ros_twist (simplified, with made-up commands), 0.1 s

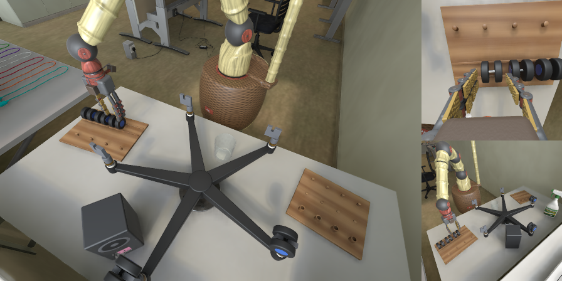R 634 -164 96, 0 0 -100, 45 -89 0, 59. Base. Camera 790 539 679, -48 -41 -78, -70 71 6

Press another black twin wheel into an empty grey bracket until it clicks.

twist: {linear: {x: 0.005, y: 0.013, z: 0.000}, angular: {x: 0.00, y: 0.00, z: 0.00}}
gripper: {position: 0.059}
cmd_vel: {linear: {x: 0.000, y: 0.000}, angular: {z: 0.00}}
